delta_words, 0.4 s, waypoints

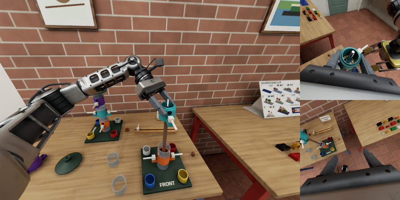R 365 63 79, 3 82 57, 100 0 -5, 79. L 62 176 302, 61 62 -50, -64 0 -77, 56. Base. Camera 500, 0 43 90, 100 0 0

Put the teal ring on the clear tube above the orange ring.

R right 0 L down 88 near 2 tipaway 0 close 8 B500500500
